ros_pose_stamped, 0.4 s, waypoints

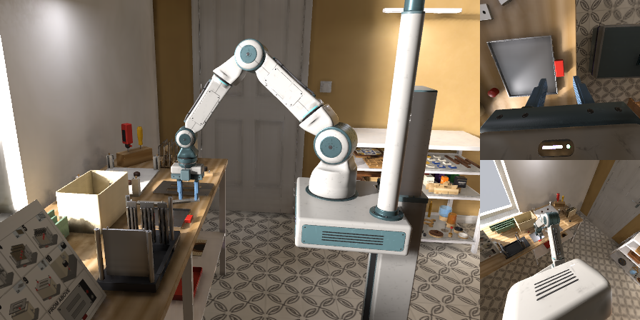R 557 -79 98, 0 -1 -100, -100 -5 0, 46. Base. Camera 188 1160 623, 14 -95 -29, -99 -15 1
pose: {position: {x: 0.5572, y: -0.0789, z: 0.0982}, orientation: {x: 0.726, y: -0.687, z: 0.005, w: 0.005}}
gripper: {position: 0.0463}
base: {forward: 0.0000, left: 0.0000, turn_left: 0.000}

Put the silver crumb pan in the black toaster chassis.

pose: {position: {x: 0.5611, y: -0.0785, z: 0.0174}, orientation: {x: 0.724, y: -0.690, z: 0.001, w: 0.005}}
base: {forward: 0.0001, left: 0.0000, turn_left: 0.000}
